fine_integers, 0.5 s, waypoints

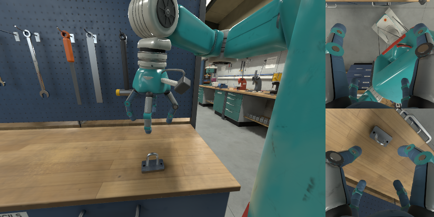R 335 -259 171, 16 -10 -98, 78 62 7, 79, tips 0 -46 123, 46 0 123, 0 46 123, -46 0 123. L 289 -37 548, 0 0 -100, 0 -100 0, 126, tips 0 73 123, 73 0 123, 0 -73 123, -73 0 123. Camera 137 -71 272, 62 -74 -27, -76 -65 0
33529,-25871,17106,12869,26566,-236,7913,0,-4639,12318,4629,0,12315,0,4614,12284,-4645,0,12308,28882,-3675,54797,31395,16,-11,12610,0,7273,12311,7280,0,12308,0,-7279,12308,-7280,0,12308

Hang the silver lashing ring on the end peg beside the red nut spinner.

33390,-25458,8955,21549,22797,60,7973,0,-4608,12311,4642,0,12319,0,4685,12255,-4679,0,12309,28882,-3681,54798,31396,19,-3,12610,0,7273,12311,7280,0,12308,0,-7279,12308,-7280,0,12308
